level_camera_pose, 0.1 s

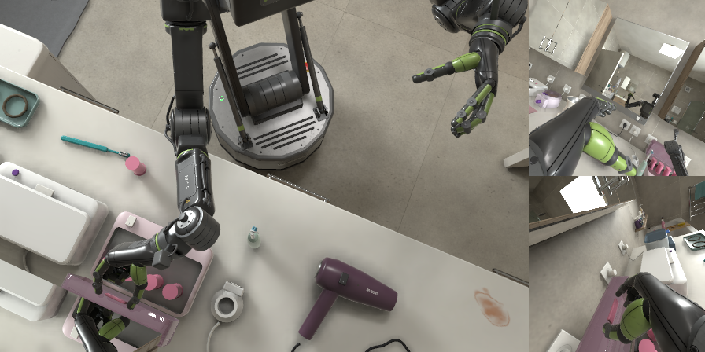R -286 895 -40, -35 48 -80, -92 -1 40, 35, tips 15 12 124, 15 81 125, 6 44 74, -10 40 66, -21 39 59. L 304 726 295, -85 24 -46, -37 35 86, 96, tips 15 12 123, 21 -106 124, 4 -106 125, -13 -107 122, -28 -104 102. Camera 1089, 0 98 22, 100 0 0
R428724240465548420408499540035t500500500i500500500m500500500r500500500l500500500 L576681324415524454463535586096t500500500i500500500m500500500r500500500l500500500

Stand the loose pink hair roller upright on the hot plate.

R430724249467556424408499540040t500497500i500503500l500500501
